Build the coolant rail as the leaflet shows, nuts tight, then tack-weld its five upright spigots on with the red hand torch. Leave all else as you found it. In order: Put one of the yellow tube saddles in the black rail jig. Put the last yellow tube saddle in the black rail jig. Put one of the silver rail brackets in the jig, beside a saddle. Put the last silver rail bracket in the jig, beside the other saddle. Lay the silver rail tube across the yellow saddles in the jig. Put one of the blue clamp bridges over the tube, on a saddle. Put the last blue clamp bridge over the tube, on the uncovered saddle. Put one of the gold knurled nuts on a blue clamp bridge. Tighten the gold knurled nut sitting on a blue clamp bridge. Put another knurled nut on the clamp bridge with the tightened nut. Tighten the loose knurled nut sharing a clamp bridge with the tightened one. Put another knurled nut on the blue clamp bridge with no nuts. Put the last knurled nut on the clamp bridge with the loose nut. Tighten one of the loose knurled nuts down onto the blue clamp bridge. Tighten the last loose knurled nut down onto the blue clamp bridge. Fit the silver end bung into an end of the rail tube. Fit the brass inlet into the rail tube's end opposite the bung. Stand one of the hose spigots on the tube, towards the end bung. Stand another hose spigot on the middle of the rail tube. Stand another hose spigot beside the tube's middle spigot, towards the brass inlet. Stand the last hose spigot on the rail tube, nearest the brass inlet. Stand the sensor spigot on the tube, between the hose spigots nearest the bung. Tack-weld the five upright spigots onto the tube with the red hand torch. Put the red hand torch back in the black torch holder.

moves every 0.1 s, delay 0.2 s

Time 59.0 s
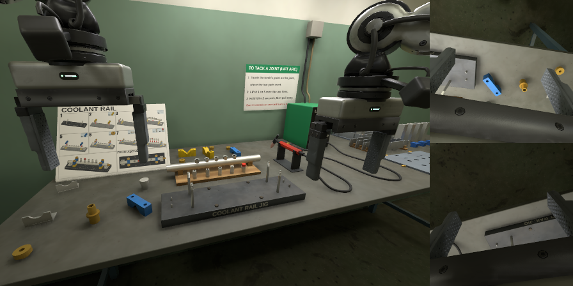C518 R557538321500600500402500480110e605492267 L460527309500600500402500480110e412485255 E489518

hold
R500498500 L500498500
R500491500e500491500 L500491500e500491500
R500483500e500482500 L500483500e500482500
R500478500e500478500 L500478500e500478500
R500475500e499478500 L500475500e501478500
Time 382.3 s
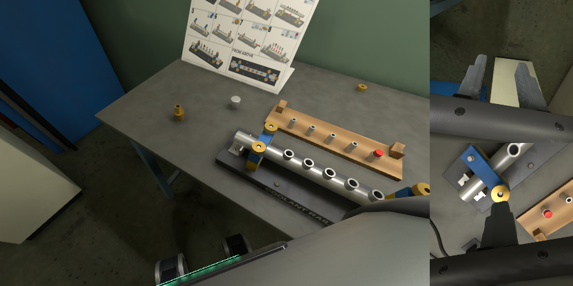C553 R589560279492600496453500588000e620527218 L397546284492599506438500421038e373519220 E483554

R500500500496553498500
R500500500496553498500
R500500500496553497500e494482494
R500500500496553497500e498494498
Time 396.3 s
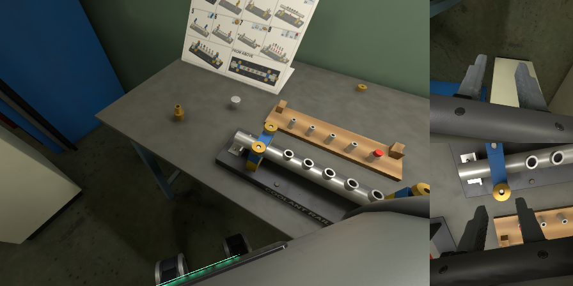C553 R589559279494600496412496548036e620527218 L397546284492599506438500421038e373519220 E483554

R500500500501489501464
hold
hold
hold
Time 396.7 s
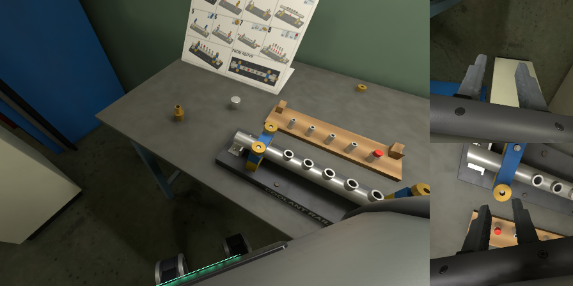C553 R589559279493600496400493499028e621531220 L397547284492599506438500421038e373519220 E483554

R500500500500504499500
R500500500498524499500
R500500500497545498500
R500500500497554498500
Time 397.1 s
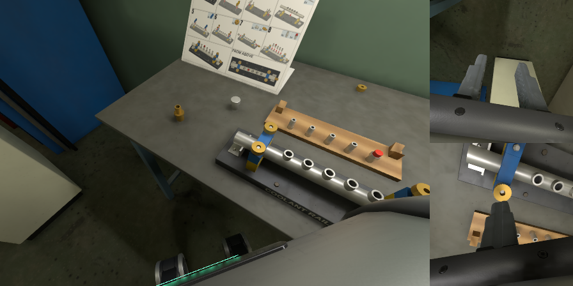C553 R589560279494600497400494506000e621530220 L397547284492599506438500421038e373519220 E483554

R500500500496556498500
R500500500496556498500
R500500500497556498500
R500500500497556498500e493485494
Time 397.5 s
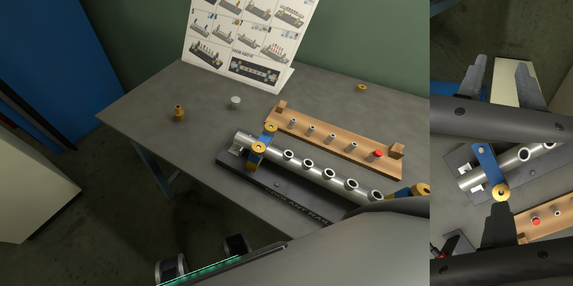C553 R589560279494600496437499578000e619521216 L397547284492599506438500421038e373519220 E483554

R500500500497556498500e496493497
R500500500496556498500e501502500
R500500500496556498500e502503501
R500500500497555498500e499500500
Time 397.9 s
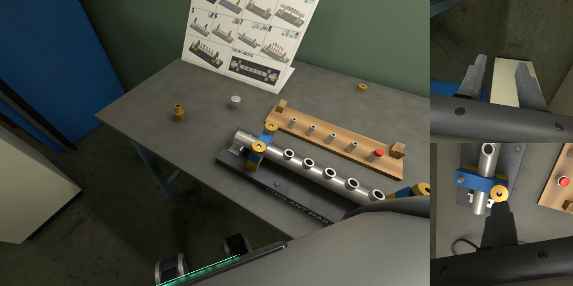C553 R589559279494600496518505598000e616514214 L397546284492599506438500421038e374519220 E483554

R500500500497555498500e499500499
R500500500496556498500e500499500
R500500500496556498500e500499500
R500500500496556498500e500500501
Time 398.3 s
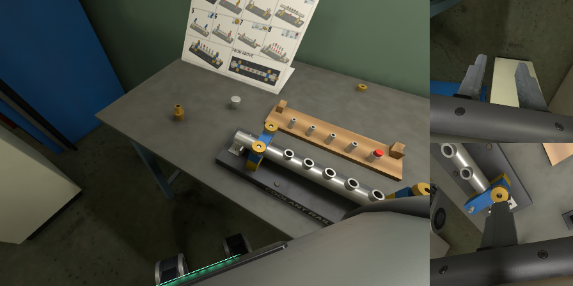C553 R589559279493600496586507551000e616514214 L397546284492599506438500421038e374519220 E483554

R500500500496556498500e501502500
R500500500497556498500e499501500
R500500500497556497500e500501500
R500500500496556498500e500499501
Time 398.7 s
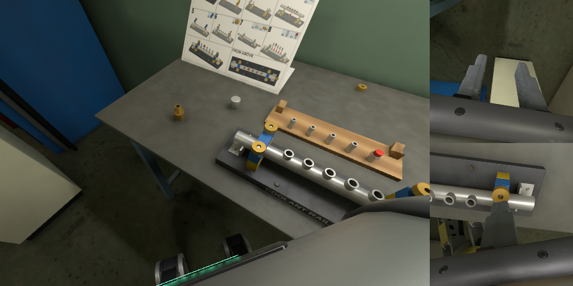C553 R589559279493600496594505467000e616514214 L397546284492599506438500421038e373519220 E483554

R500500500496555498500e500498500
R500500500496556498500e501502501
R500500500496556498500e501502501
R500500500496556498500e499497499
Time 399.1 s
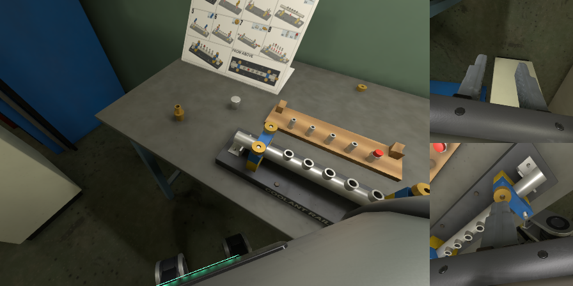C553 R589559279494600496547500412000e616514214 L397546284492599506438500421038e373519220 E483554

R500500500496556498500e500499500
R500500500496556498500e498494498
R500500500497552498500
R500499500498532499500
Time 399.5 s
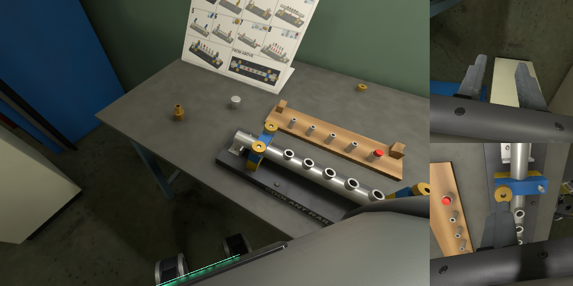C553 R589559279493600496454494412000e616514214 L397546284492599506438500421038e374519220 E483554

hold
R500500500500501500500
hold
R500500500500500500536
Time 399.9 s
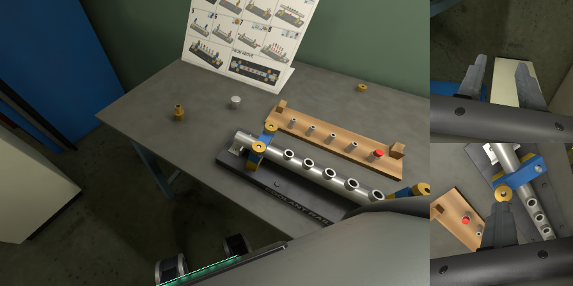C553 R590559279493600496423493436000e614509212 L397546284492599506438500421038e373519220 E483554

hold
hold
hold
R500500500500496500500
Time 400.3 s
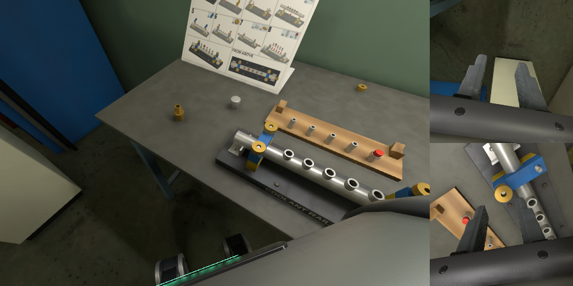C553 R590559279493600496423493437036e614509212 L397546284492599506438500421038e373519220 E483554

R500501500502476501500e505513504
R500501500503455502500
R500501500504446502500e509525508
R500500500504444502500
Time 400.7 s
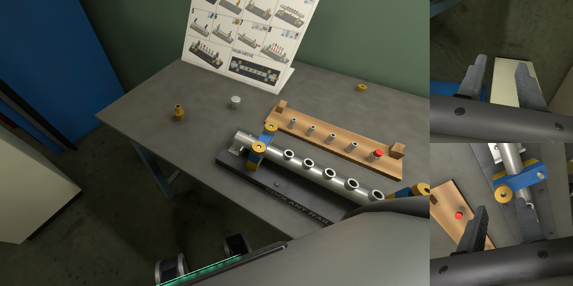C553 R589559279493600497442493419036e615512213 L397546284492599506438500421038e374519220 E483554

R500500500504444502500e507522510
R500500500504444502500
R500500500504444502500
R500500500504444501500e503510506
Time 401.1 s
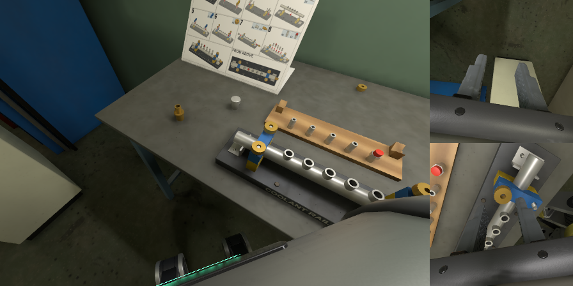C553 R589559279493600497523498403036e619522216 L397546284492599506438500421038e374519220 E483554

R500500500504444501500e500500503
R500500500503445502500e501500501
R500500500503445502500e500498501
R500500500504444502500e500501499
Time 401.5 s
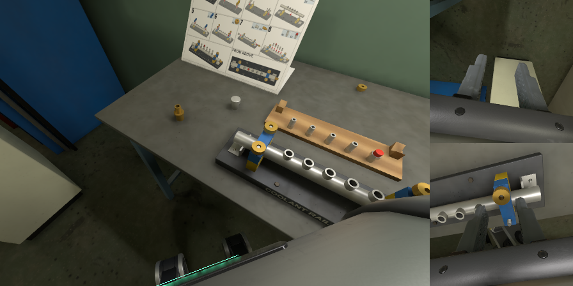C553 R589559279494600496589504455036e620526218 L397546284492599506438500421038e374519220 E483554

R500500500504444502500e500502500
R500500500504444502500e499499500
R500500500503444503500e501501500
R500500500503444502500e500498500
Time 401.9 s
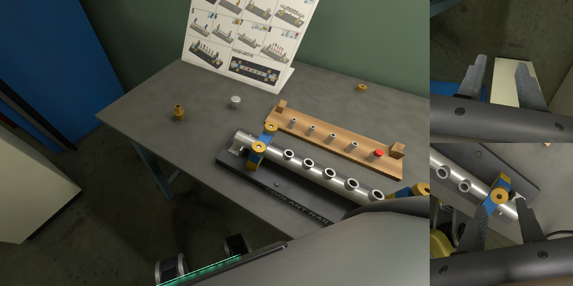C553 R590559279494600496592507538036e620527218 L397546284492599506438500421038e373519220 E483554

R500500500504444502500e499497500
R500500500504444502500e500502500
R500500500504444503500e499499499
R500500500503444502500
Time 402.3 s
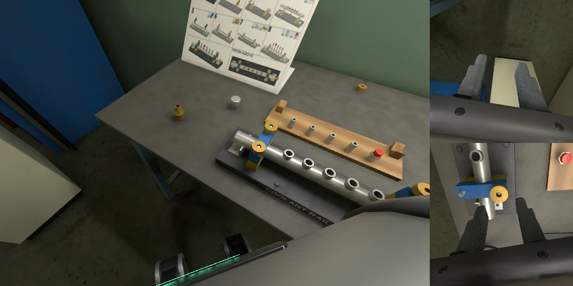C553 R589559279494600496531505595036e620526218 L397546284492599506438500421038e374519220 E483554

R500500500504445502500e500502500
R500501500504444502500e498495496
R500500499503444502500e500498499
R500500500503444502500e501500500
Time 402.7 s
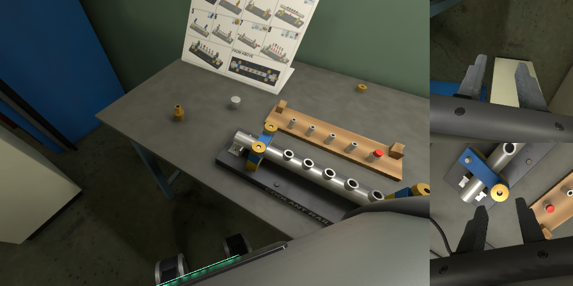C553 R589560279493600497449499586036e620527218 L397546284492599506438500421038e373519220 E483554

R500500501504444502500
R500500500504448502500
R500500500502468501500
R500500500500489500464
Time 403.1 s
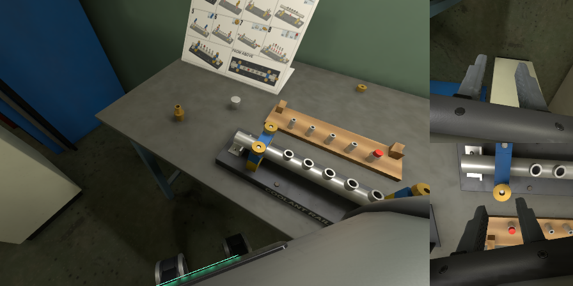C553 R589560279494600496404495527036e620528219 L397546284492599506438500421038e374519220 E483554

hold
hold
hold
R500500500500504500500
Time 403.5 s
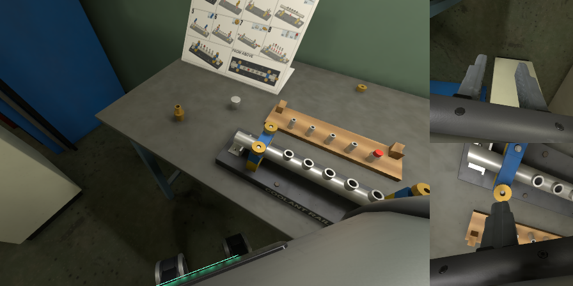C553 R589560279494600496400494498000e621531220 L397546284492599506438500421038e373519220 E483554

R500500500499524499500
R500500500497546498500
R500500500496554498500
R500500500497555498500
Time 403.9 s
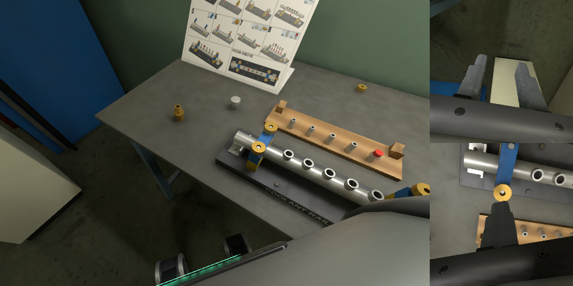C553 R589560279494600496403495524000e620529219 L397546284492599506438500421038e373519220 E483554

R500500500497556498500
R500500500497556498500
R500499500497556498500e493484495
R500499500496556498500e498493498
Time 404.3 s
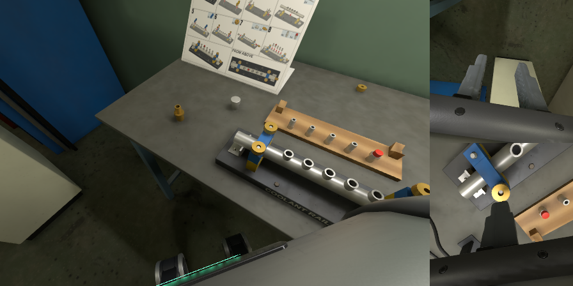C553 R589560279494600496454501589000e618519215 L397546284492599506438500421038e373519220 E483554

R500500500496556499500e500501500
R500501500497556498500e501505500
R500500500497556498500e498498499
R500500500496555498500e500499500
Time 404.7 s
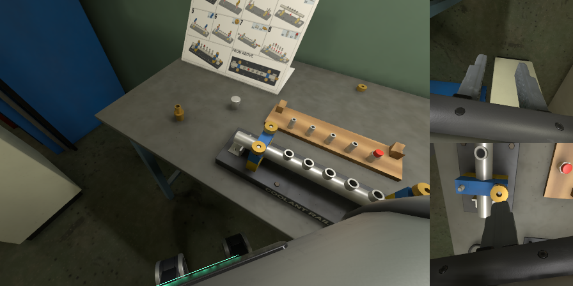C553 R589559279493600496538506592000e616514214 L397546284492599506438500421038e373519220 E483554

R500500500496556498500e501502501
R500500500496556498500e500499500
R500500500496556498500e500499500
R500500500496556498500e499498500
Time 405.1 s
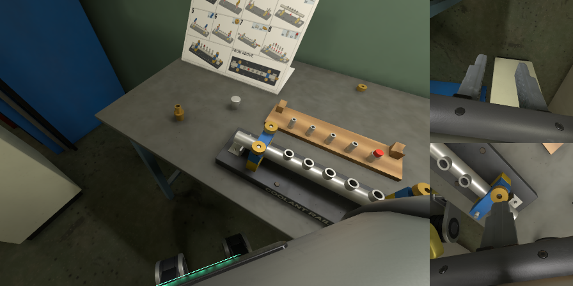C553 R589559279493600496595508531000e616515214 L397546284492599506438500421038e373519220 E483554

R500500500496555498500e499498499
R500500500496556497500e501501500
R500500500496556497500e502503501
R500500500497556498500e499501500
